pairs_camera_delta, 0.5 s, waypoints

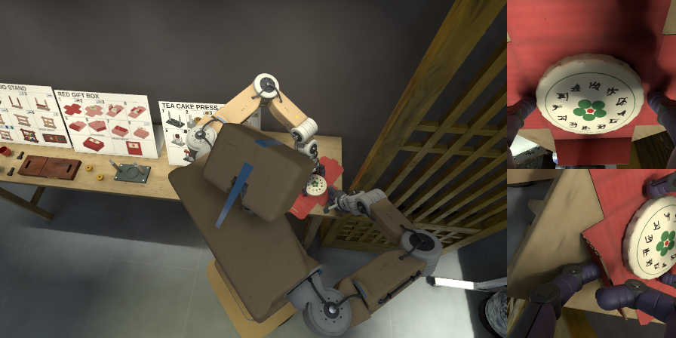R 320 133 1197, -13 8 99, -37 -93 3, 0, tips 0 0 147, 0 12 108. L 261 63 1241, 28 64 72, 67 -67 33, 108, tips 0 63 146, 0 -62 147. Base. Camera 1148, -5 -48 -88

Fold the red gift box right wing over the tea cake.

R: position x=-3 y=-6 z=-6 rotation rx=-0.1 ry=-0.5 rz=-0.9 thumb thumb_x=+0 thumb_y=+0 thumb_z=-1 index index_x=+0 index_y=+1 index_z=+1 | L: position x=+0 y=+4 z=+6 rotation rx=+0.1 ry=-0.2 rz=+0.0 grip=-15 thumb thumb_x=+0 thumb_y=-2 thumb_z=+1 index index_x=+0 index_y=+5 index_z=+1 | base forward=+0 left=+0 turn_left=+0.0
